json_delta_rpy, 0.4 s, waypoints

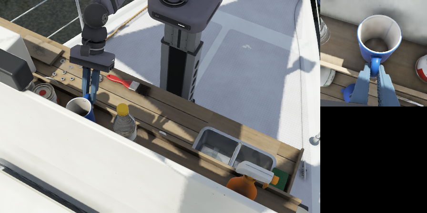R 717 19 1274, 49 10 -86, 17 -99 -1, 14. Camera 1170 493 2225, -48 -23 -85, -47 88 2

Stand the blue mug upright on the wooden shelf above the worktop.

{"arm": {"position": {"x": -0.4, "y": 0.5, "z": -7.8}, "rotation": {"roll": -0.1, "pitch": -0.2, "yaw": 0.9}, "grip": 0.00}}
